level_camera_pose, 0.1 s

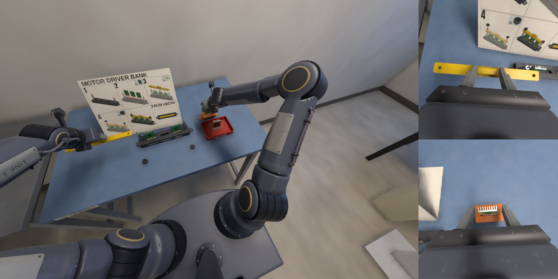R -3 578 608, -21 80 56, 94 1 34, 62. L -473 486 329, -20 82 54, 94 0 34, 49. Base. Camera 646, 0 83 56, 100 0 0
R499645402479580556594501534062 L382621332480582554594500534049 B500500500

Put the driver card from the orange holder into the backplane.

R499644402479580556594501534022 L382621332480582554594500534040
